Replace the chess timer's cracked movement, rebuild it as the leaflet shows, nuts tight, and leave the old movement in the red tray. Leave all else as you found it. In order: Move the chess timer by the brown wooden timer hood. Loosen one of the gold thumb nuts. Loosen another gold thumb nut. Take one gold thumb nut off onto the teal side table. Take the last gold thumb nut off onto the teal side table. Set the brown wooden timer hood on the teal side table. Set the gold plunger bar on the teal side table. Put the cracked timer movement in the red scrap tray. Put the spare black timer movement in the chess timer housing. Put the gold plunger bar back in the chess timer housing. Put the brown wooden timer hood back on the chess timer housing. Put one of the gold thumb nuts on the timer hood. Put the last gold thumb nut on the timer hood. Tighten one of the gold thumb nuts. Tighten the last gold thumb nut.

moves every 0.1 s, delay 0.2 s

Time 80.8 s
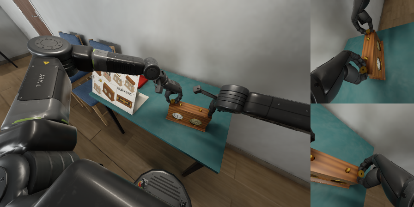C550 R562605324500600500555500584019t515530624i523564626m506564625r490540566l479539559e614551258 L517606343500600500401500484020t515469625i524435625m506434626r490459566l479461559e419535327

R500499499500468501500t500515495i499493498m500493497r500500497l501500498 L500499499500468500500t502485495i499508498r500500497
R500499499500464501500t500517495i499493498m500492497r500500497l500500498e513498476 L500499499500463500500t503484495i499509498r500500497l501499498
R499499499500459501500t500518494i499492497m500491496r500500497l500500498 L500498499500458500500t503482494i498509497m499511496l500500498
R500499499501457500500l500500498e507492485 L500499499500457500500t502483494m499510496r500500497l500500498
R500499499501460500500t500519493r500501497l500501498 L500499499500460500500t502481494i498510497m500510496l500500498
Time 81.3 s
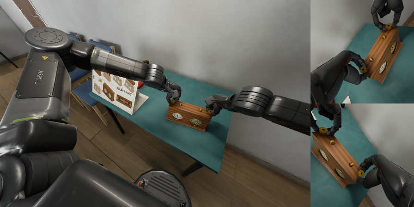C550 R562606324500600499502501600018t516530624i524563625m506563625r491540561l479540555e621551247 L517606344500600500424500435017t515468624i524436625m506436625r490459561l479460556e423531328

R499498499501462500500t500519494l500501498 L499499500500462500500r499499497l500499498e535495504
R499498500500461501500 L499499500500461500500t501484495i499508498m500508497l500499498
R499499500500461501500r499501499l500501499e495522510 L499499499500460501500t501486495i499507498
R499499500500457500500e491528516 L499499500500457501500t501487496i499506498m499507497r500499499l500499499
R499499499500454500500 L498499500500455500500
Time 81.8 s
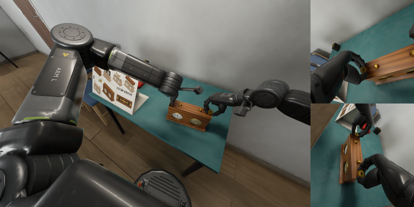C550 R562606324500600500435500576017t515531624i524562625m506563625r491541557l479541552e622550243 L517605344501600500487500401017t515469624i524437625m506437625r490459557l478459552e439530331

R498499499500457500500r500502499 L498499499500458500500r500499499
R498499499500466500500 L498499499500467501500
R497498499500478500500 L498499499500479501500e517502498
hold
R497499499500497499500 Lt501485495r500499500
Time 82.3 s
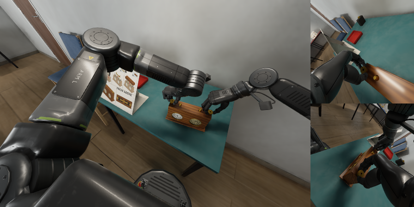C550 R562606324499600500402499518017t515531624i524562625m506563625r490542556l478542551e616559254 L517606343500600500553500415018t515469624i524437625m506437625r490458556l478458551e457533331

Lt501483495i498508498m500508497
Rt500518494i498493498m500491497 Lt501482494
Rt500509497i499497499m500496498 Lt500492498i499504499m500504499
R498498499500501499500t500499500i501500500m499500500 Lt500501500i501500500m499500500r500501500
R498498499500502499500i501501500m500501500 L498499500500502499500t500501500i500499500m500499500
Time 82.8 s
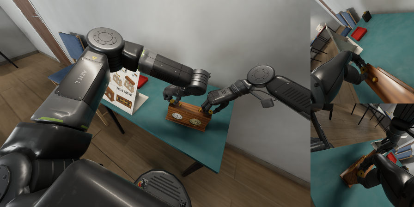C550 R562606324499600500400499505017t515530624i524562625m506563625r490543556l478542551e614560255 L517606343499600500563501423017t515469624i524436625m506437625r490457556l478458551e459533330

R498499499500503500500t500499500i500502500m500502500 L498499500500504499500t500502500i500498500m500498500
R499499499500509500500t500499500i500503500m500502500 L498499499500510500500t500502500i500498500m500497500
R499499499499518500500t500498500i500504500m500504500 L499499499500519500500t500503500i500497500m500496500
R499499499500530499500t500497500e513493480 L499499499500530500500t500503500i500497500
R499499499500540499500t500498500 L499498500500540500500m500498500r500501502l500501501
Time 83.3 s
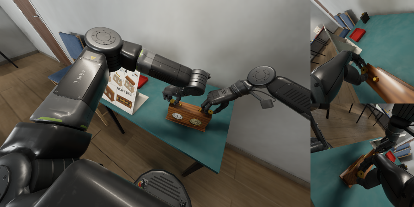C550 R562605324499600500401499512023t515527624i524565625m506565625r490543556l478542551e616560254 L517606343500600500558500418023t516472624i524434625m505435625r490458556l478458551e457533330

R499499499500544500500i500501500m500501500r500499502l500499501 L499498499500544500500t499502500i500498500m501498500r500501506l501502505e462494500
R499499499500544501500t500499500i499501500m500501500r500497503l501497503 L499499499500544499500r500501506l500501503
R499499499501542500500i499502500r500498506l500498505 L499499500500542499500r500501503l501501505
R498499499500541500500m500501500r500499504e502500495 L499499500500541499500i499500500r500500502l500501504e461501495
R498499499500541500500l500500503e498518502 L499499500500541499500r500500502
